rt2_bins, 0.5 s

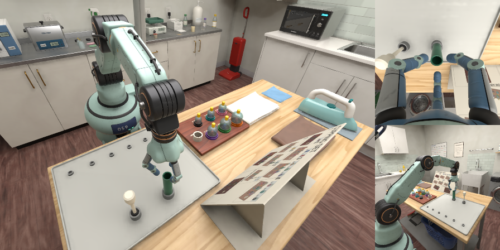R 594 -46 138, -1 1 -100, 50 87 0, 43, tips 0 -30 146, 26 15 146, -26 15 146. Base. Camera 872 -198 588, -60 47 -65, 60 80 4

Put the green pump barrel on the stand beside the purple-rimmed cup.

0 129 126 112 128 128 128 177 128 128 128 128 128 128 128 128 128 128 128 128
